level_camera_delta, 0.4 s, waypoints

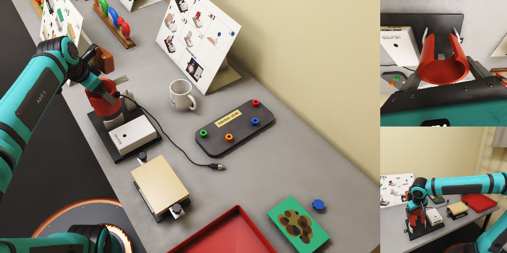R -314 713 680, 23 94 25, -73 0 68, 102. Camera 867, -2 80 60, 100 2 0

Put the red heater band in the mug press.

R499514501500500500490
